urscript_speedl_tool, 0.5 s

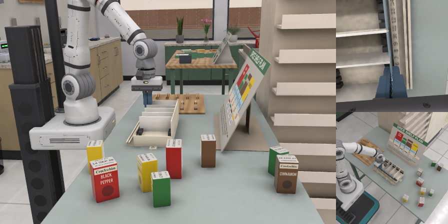R -84 349 1169, 0 100 0, -99 0 11, 2. Base. Camera 418, -1 30 95, 100 2 0

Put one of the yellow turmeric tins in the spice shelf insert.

speedl(in_tool([0.000, 0.000, -0.008, 0.00, 0.00, 0.00]), a=5)
rq_move(225)
set_base([0.000, 0.000, 0.000])
